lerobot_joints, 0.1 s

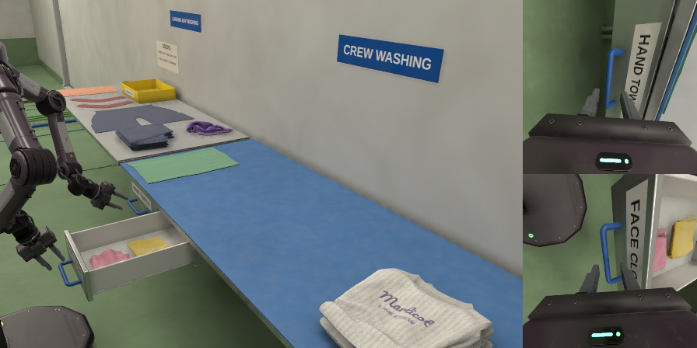R joints 15 58 -123 106 56 -42 -22, 139 -249 757, 45 0 -89, 89 -2 45, 38. L joints 52 15 -139 68 23 -58 28, 484 104 737, 81 1 -59, 59 -2 81, 38. Torso joints 858. Base. Camera -19 -1670 1629, 53 75 -39, 82 -57 2
{"right_j1.pos": 14.9, "right_j2.pos": 57.6, "right_j3.pos": -122.7, "right_j4.pos": 105.7, "right_j5.pos": 55.7, "right_j6.pos": -41.6, "right_j7.pos": -21.5, "right_grip.pos": 35, "left_j1.pos": 51.8, "left_j2.pos": 14.6, "left_j3.pos": -139.5, "left_j4.pos": 67.7, "left_j5.pos": 23.1, "left_j6.pos": -57.7, "left_j7.pos": 28.2, "left_grip.pos": 35, "t1.pos": 857.7, "forward.pos": 0.0, "left.pos": 0.0, "turn_left.pos": 0.0}

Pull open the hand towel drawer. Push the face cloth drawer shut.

{"right_j1.pos": 14.5, "right_j2.pos": 55.9, "right_j3.pos": -122.4, "right_j4.pos": 102.7, "right_j5.pos": 55.0, "right_j6.pos": -40.9, "right_j7.pos": -20.0, "right_grip.pos": 35, "left_j1.pos": 49.9, "left_j2.pos": 14.5, "left_j3.pos": -137.4, "left_j4.pos": 64.7, "left_j5.pos": 23.9, "left_j6.pos": -55.4, "left_j7.pos": 26.2, "left_grip.pos": 35, "t1.pos": 856.9, "forward.pos": 0.2, "left.pos": 0.0, "turn_left.pos": 0.0}
